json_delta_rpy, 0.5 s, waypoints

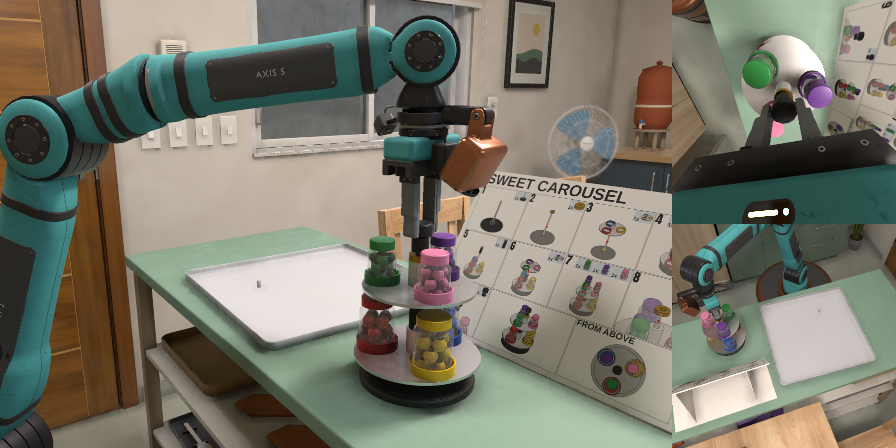R 689 -378 228, 1 0 -100, 91 42 0, 32. Camera 328 -1010 400, 34 91 -23, 94 -35 0

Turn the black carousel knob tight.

{"arm": {"position": {"x": -0.6, "y": 0.4, "z": 0.3}, "rotation": {"roll": -0.1, "pitch": 0.1, "yaw": -73.7}, "grip": 0.00}}
